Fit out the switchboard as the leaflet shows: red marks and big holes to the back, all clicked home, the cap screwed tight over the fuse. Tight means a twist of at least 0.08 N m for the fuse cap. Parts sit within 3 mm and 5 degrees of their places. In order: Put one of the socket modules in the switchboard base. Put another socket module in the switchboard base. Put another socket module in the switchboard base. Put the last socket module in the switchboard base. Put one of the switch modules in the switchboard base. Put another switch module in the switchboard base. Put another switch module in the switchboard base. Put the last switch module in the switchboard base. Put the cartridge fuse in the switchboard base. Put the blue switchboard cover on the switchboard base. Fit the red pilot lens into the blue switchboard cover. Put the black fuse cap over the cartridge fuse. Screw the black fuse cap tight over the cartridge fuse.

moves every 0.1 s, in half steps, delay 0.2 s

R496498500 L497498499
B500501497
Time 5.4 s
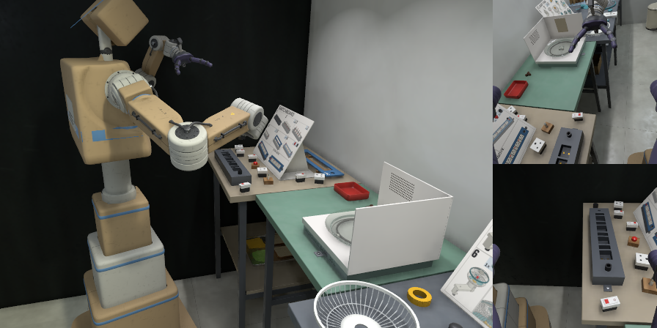C519 R491570551470528591595506530126t500426646i500574647e468556450 L448525631555531422416518448126t500575646i500426647e376544689

R497496499 B500502491
B501504482
B502507472
R496498500 B502510463
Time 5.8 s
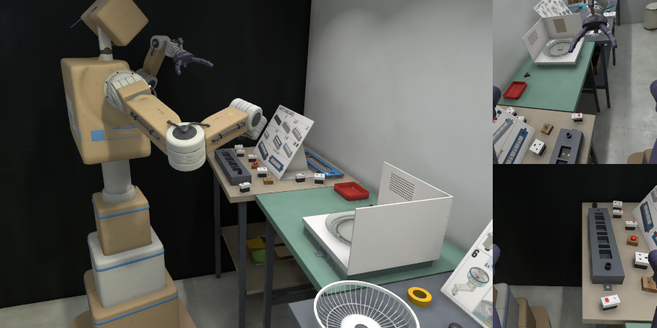C519 R490570550472528592596506528126t500426646i500574647e467556449 L449525631553531421415518450126t500575646i500426647e378544689

B502512454
B503513445
B504515438
B504517431
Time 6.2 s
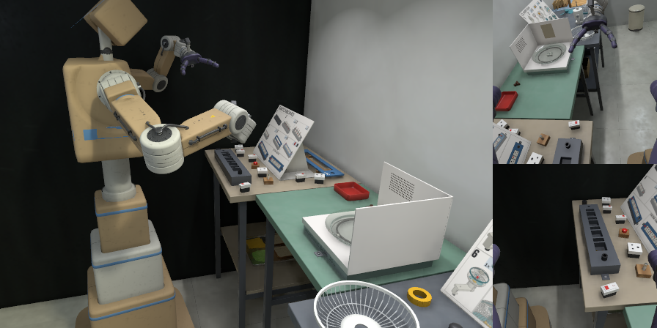C519 R487570541482528594598506517126t500426646i500574647e454556444 L456525626544531415410518460126t500575646i500426647e390544692

L497498502 B504518427
B504519423
B505520419
B505521416
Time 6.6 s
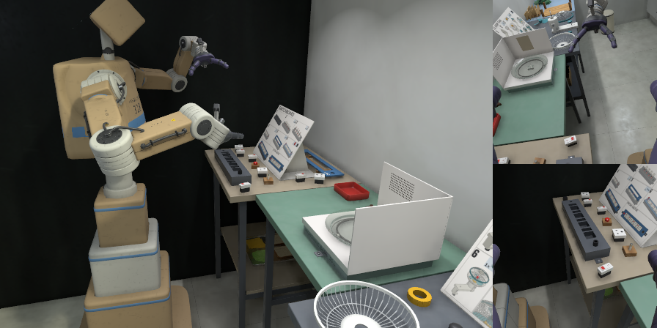C519 R480570527502528596600506496126t500426646i500574647e428556439 L466525617526531408404518479126t500575646i500426647e414544695

B505521414
B505520417
B506521416
B505520419
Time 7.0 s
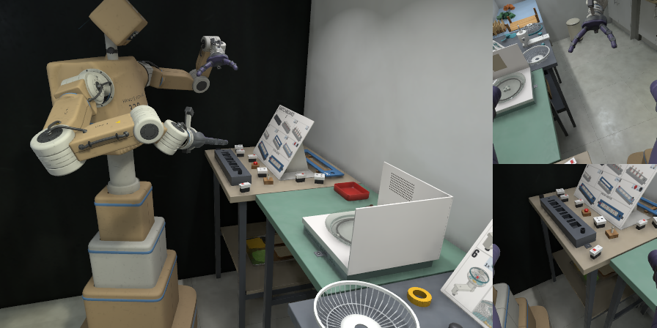C519 R467570513525528593596506472126t500426646i500574647e396556440 L475525603503531405402518503126t500575646i500426647e443544691

B505519421
B504518426
B504517434
B504515439
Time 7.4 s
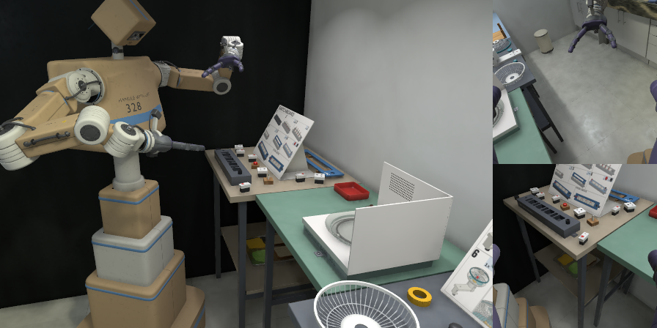C519 R452570502546528584587506451126t500426646i500574647e366556448 L481525588481531407405518526126t500575646i500426647e471544681

B503513447
B502511454
B502509463
B501507473
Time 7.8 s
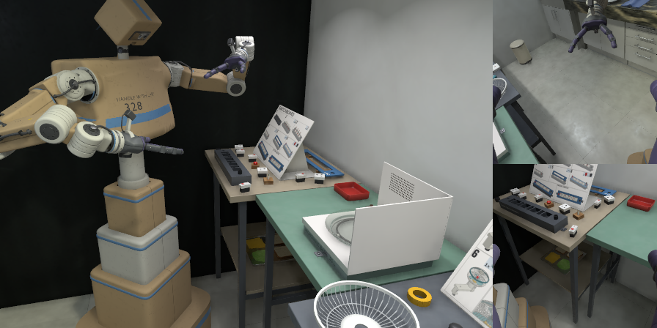C519 R440570497560528575577506437126t500426646i500574647e345556458 L483525577465531412411518541126t500575646i500426647e490544669

B501505482
hold
hold
hold
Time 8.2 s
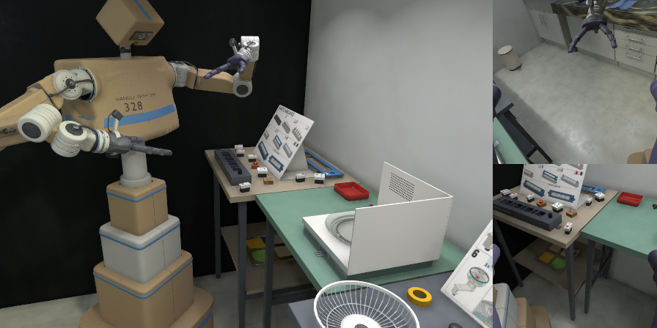C519 R434570495565528571573506432126t500426646i500574647e335556465 L483525572459531414414518548126t500575646i500426647e498544662

hold
hold
hold
L507512508499504503500t500489500i500511500e497504514
L518532515497510507500t500488500i500512500e494510529
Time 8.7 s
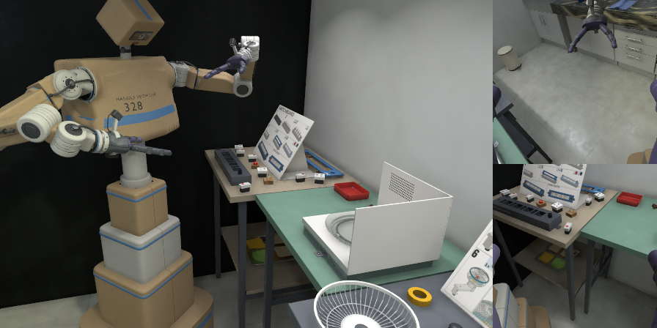C519 R434570495565528571573506432126t500426646i500574647e335556465 L483525572459531414414518548126t500575646i500426647e498544662

L535558523495516510500t500489500i500511500e491510543
L544576530494522513500t500492499i500510499e491498543
L546588538494522513500t500494500i500511500e495486534
L544594541497522511500t500494500i500511500e500468516
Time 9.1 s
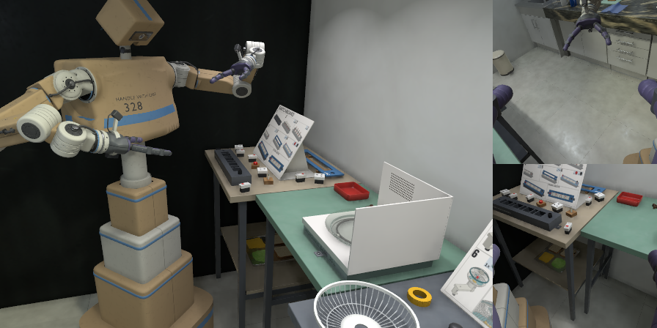C519 R434570495565528571573506432126t500426646i500574647e335556465 L487532574452527417417515553109t500563646i500438647e497546668

L534594545502518508500t500494500i500512500e507458503
L526594550506516506500t500493500i500512500e508452493
L515590556510514501500t500493500i500512500e505454485
L509590562513510494500t500492500i500505500e505464485
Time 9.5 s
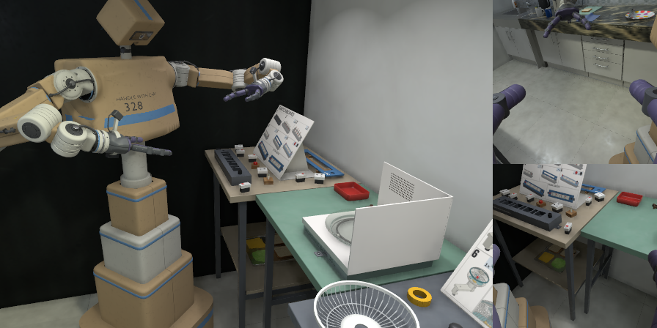C519 R435570495565528571573506432126t500426646i500574647e335556465 L496551582437521425425509565089t500555646i500450647e496541673

L501588567517508490500t500492500i500505500e501472495
L493582570521506488500t500492500i500504500
L486578578523504484500t500492500
L484572582525504480500t500498500i500509499
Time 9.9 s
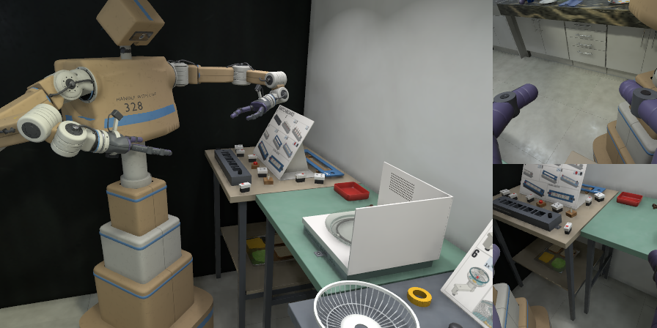C519 R435570495565528571573506432126t500426646i500574647e335556465 L499570595433527431430506571070t500546646i500459647e497534672

L483568588528502476500t500487498i500524495
L484562589528502476500t500495499i500507499e479482550
L487556590527502475500t500499500i500493501e476480549
L490554592527504475500
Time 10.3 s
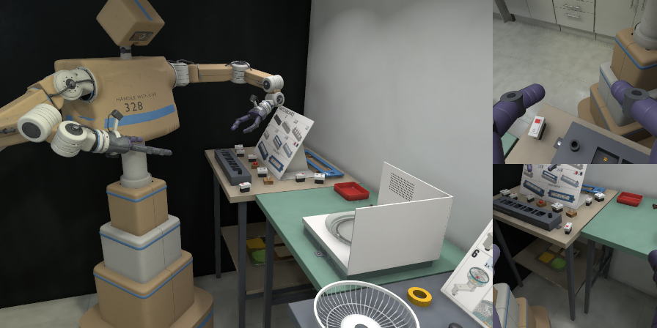C519 R435570495565528571573506432126t500426646i500574647e335556465 L497587612436547439432503573052t500538646i500470646e494532681

L492552596526506473500
L497552595524510474500
L501550595522512475500
L502554597521514476500
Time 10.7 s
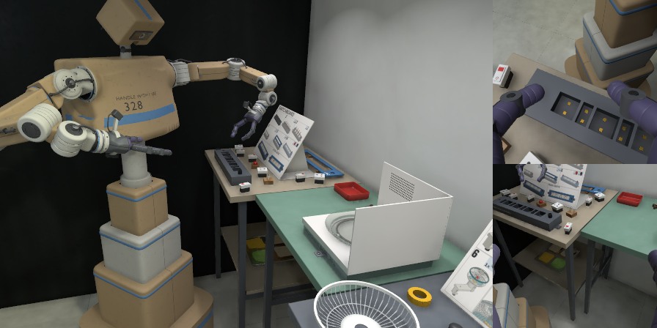C519 R435570495565528571573506432126t500426646i500574647e335556465 L496599632446568450433502575056t500537646i500464647e488529692

L503554594517518478500
L506556595515522479500
L506554592514522480500
L504552596512522481500
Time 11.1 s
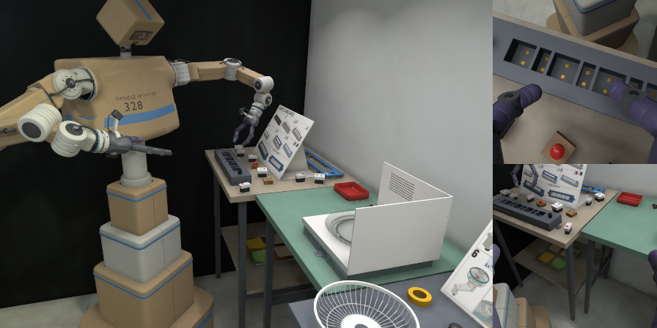C519 R435570495565528571573506432126t500426646i500574647e335556465 L496611652454582465441502581058t500537646i500463647e484530698

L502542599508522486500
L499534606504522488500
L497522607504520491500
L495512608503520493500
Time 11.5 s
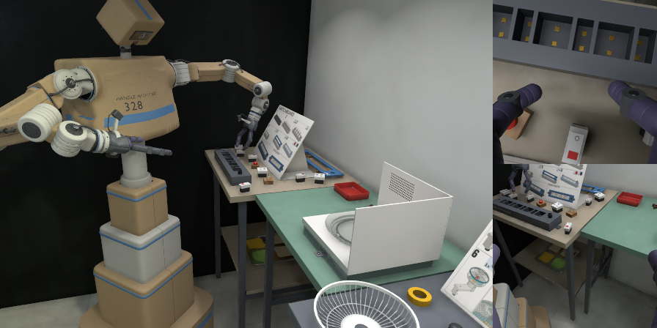C519 R435570495565528571573506432126t500426646i500574647e335556465 L498623672460589478455502589058t500537646i500463647e481533701

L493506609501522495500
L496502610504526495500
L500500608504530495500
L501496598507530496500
